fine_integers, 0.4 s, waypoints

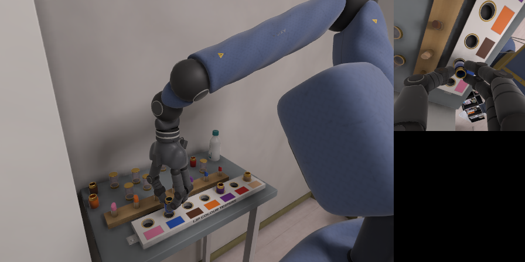R 453 123 69, -6 3 -100, -84 -55 3, 16, tips 0 -20 176, 15 18 178, -15 18 178. Base. Camera -24 258 469, 85 -39 -37, -41 -91 2
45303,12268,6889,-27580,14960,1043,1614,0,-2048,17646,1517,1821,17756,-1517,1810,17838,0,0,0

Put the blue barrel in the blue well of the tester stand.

45252,12437,5887,-27583,14936,1070,148,0,-1313,17367,1517,1327,17588,-1517,1048,17571,-19,2,0
